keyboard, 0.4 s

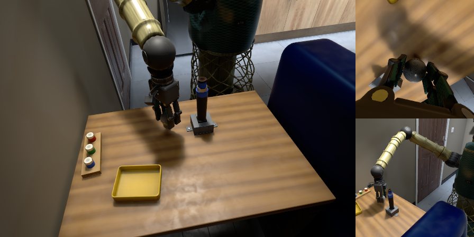R -67 470 513, 0 100 1, -69 -1 72, 50. Camera 546, -5 68 73, 100 7 0

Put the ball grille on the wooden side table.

> f17 e4 x8
